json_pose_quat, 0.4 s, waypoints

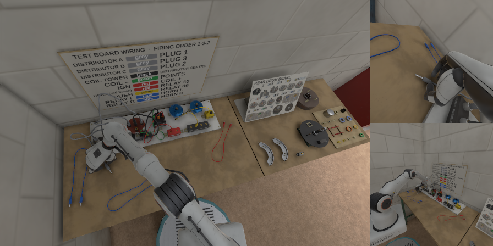R 522 558 13, 0 4 -100, -54 84 3, 12, tips 24 43 155, 25 90 156, 9 62 105, -14 57 94, -30 55 84. Base. Camera 300 244 989, 42 -14 -89, -9 -99 11
{"arm": {"position": [0.522, 0.558, 0.013], "rotation": [0.008, -0.279, 0.960, 0.019], "gripper": 0.012, "thumb": [0.024, 0.043, 0.155], "index": [0.025, 0.090, 0.156], "middle": [0.009, 0.062, 0.105], "ring": [-0.014, 0.057, 0.094], "little": [-0.030, 0.055, 0.084]}, "base": [0.000, 0.000, 0.000]}

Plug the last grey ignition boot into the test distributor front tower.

{"arm": {"position": [0.521, 0.557, -0.001], "rotation": [0.008, -0.278, 0.960, 0.019], "index": [0.024, 0.091, 0.157], "middle": [0.008, 0.062, 0.105], "ring": [-0.014, 0.057, 0.093]}}
